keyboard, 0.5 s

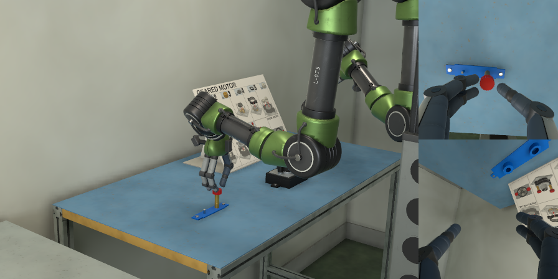R 459 383 2045, -13 68 72, -97 7 -24, 89, tips 0 -54 145, 12 53 147, -12 53 147. L 32 572 1583, 1 100 0, 62 0 78, 28, tips 0 22 144, 12 -23 146, -12 -22 146. Base. Camera 646, 0 27 96, 100 -1 0

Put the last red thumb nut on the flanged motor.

L> f9 x12 thumb 0 -7 0 index 0 8 0 middle 0 8 0
